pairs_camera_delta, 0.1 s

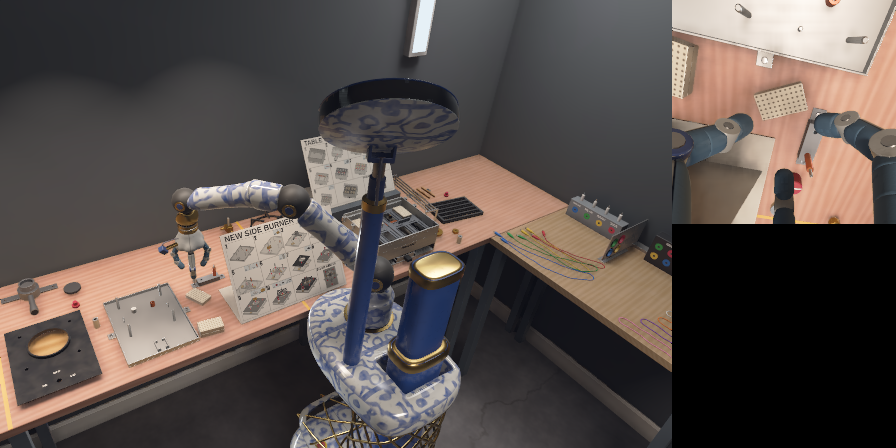R -455 138 1626, -7 82 57, -28 -56 78, 57, tips 0 -37 146, 32 18 146, -31 18 146. Base. Camera 1202, 8 -82 -57

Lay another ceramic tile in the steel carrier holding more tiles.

position x=-6 y=+19 z=+14 rotation rx=+0.0 ry=-0.2 rz=+0.2 grip=-1 index index_x=+0 index_y=+0 index_z=+0 middle middle_x=+0 middle_y=+0 middle_z=+0 | base forward=+0 left=+0 turn_left=+0.0
